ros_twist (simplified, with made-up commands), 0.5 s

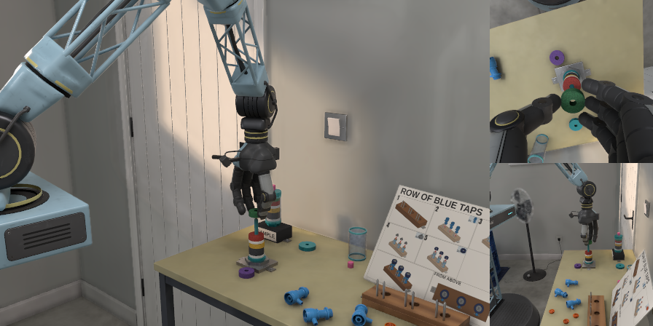R 689 41 893, 0 2 -100, 18 98 2, 36, tips 0 -28 175, 30 24 177, 0 31 178, -30 24 177. Camera -224 -1079 1387, 60 76 -25, 78 -62 -2

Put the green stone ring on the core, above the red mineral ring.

twist: {linear: {x: -0.004, y: 0.000, z: -0.059}, angular: {x: 0.00, y: 0.00, z: 0.00}}
gripper: {position: 0.021}
thumb: {thumb_x: 0.000, thumb_y: 0.000, thumb_z: 0.000}
index: {index_x: 0.000, index_y: 0.000, index_z: 0.000}
middle: {middle_x: 0.000, middle_y: 0.000, middle_z: 0.000}
ring: {ring_x: 0.000, ring_y: 0.000, ring_z: 0.000}
